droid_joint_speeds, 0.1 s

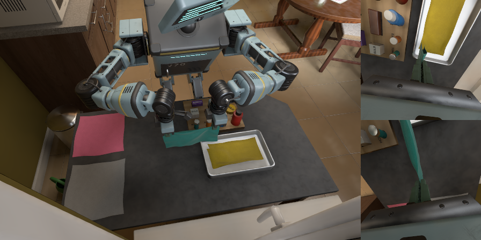R joints 123 34 -79 104 -88 101 -21, 507 -145 179, -1 -1 -100, 100 1 -1, 3. L joints 124 21 -80 98 91 -100 -13, 503 59 180, 0 0 -100, 100 1 0, 3. Torso joints 296. Base. Camera 976 -150 925, -58 8 -81, 15 99 -1

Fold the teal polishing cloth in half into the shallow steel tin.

[0.00, 0.01, 0.00, 0.01, 0.00, 0.00, 0.00, 0.97, 0.00, -0.01, 0.00, 0.00, 0.00, 0.00, 0.01, 0.97, 0.000, -0.001, 0.169, 0.00]
